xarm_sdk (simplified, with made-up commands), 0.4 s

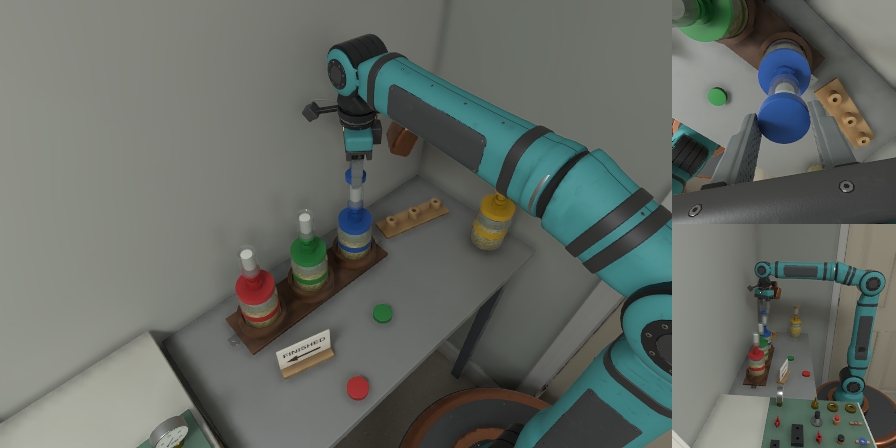R 601 -112 1052, 0 0 -100, 71 -71 0, 42. Camera 194 389 1595, 46 -50 -73, -75 -67 -2
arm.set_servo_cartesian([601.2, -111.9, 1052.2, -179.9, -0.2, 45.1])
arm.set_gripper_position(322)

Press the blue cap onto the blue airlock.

arm.set_servo_cartesian([601.2, -112.5, 1025.5, -179.9, -0.2, 45.1])
arm.set_gripper_position(245)
